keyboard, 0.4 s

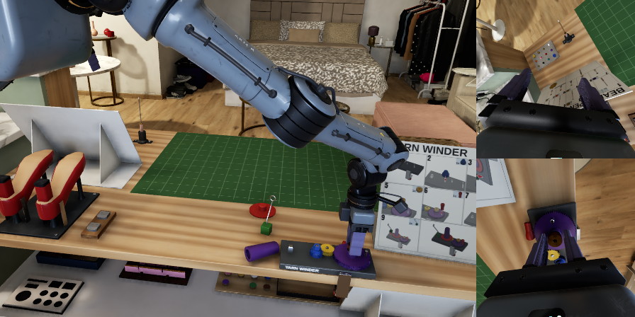R 302 599 769, 1 100 0, -11 0 -99, 34. L -497 251 1296, 0 83 57, 62 45 -65, 94. Base. Camera 661, 1 43 90, 100 -2 0

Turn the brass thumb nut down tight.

R> x34
